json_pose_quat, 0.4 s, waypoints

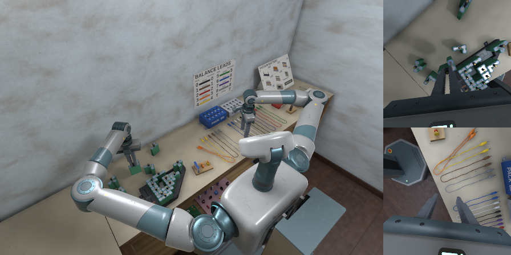R 451 -395 188, 0 0 -100, 87 -50 0, 60. L 668 264 185, 1 1 -100, -45 -89 -1, 11. Base. Camera -139 413 1093, 61 -43 -66, -60 -80 -5
{"right": {"position": [0.451, -0.395, 0.188], "rotation": [0.001, 0.866, 0.499, 0.000], "gripper": 0.060}, "left": {"position": [0.668, 0.264, 0.185], "rotation": [0.003, -0.972, 0.233, -0.003], "gripper": 0.011}, "base": [0.000, 0.000, 0.000]}

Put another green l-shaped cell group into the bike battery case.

{"left": {"position": [0.588, 0.222, 0.187], "rotation": [0.002, -0.804, 0.595, -0.001], "gripper": 0.000}}
